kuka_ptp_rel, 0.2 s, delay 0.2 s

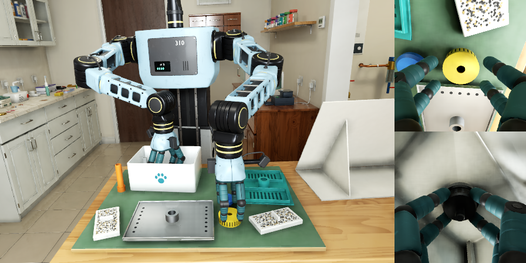R joints 78 3 -103 79 -99 74 114, 422 63 43, 0 1 -100, -83 56 1, 23, tips 19 -20 130, 19 19 130, -19 19 130, -19 -19 130. L joints 72 31 -84 51 -100 78 35, 598 282 51, 0 0 -100, 96 27 0, 55, tips 19 36 131, 19 -36 131, -19 -36 131, -19 36 131. Torso joints 779. Base. Camera 1170 359 416, -93 -24 -29, -24 97 -4

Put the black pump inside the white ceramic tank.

R: PTP_REL {A1 0.05, A2 0.02, A3 0.03, A4 0.11, A5 0.00, A6 0.04, A7 0.08}
R: GRIP(39.8)
R: SET_thumb({thumb_x 0.2, thumb_y -7.6, thumb_z 0.2})
R: SET_index({index_x 0.0, index_y 7.9, index_z 0.3})
R: SET_middle({middle_x 0.0, middle_y 8.8, middle_z 0.3})
R: SET_ring({ring_x 0.0, ring_y -7.8, ring_z 0.2})
L: PTP_REL {A1 -0.33, A2 0.01, A3 -0.06, A4 -0.07, A5 -0.06, A6 -0.39, A7 -0.04}
L: GRIP(48.6)
L: SET_thumb({thumb_x 0.0, thumb_y -6.4, thumb_z -0.1})
L: SET_index({index_x 0.0, index_y 6.3, index_z 0.0})
L: SET_middle({middle_x 0.0, middle_y 6.3, middle_z 0.0})
L: SET_ring({ring_x 0.0, ring_y -6.3, ring_z 0.0})
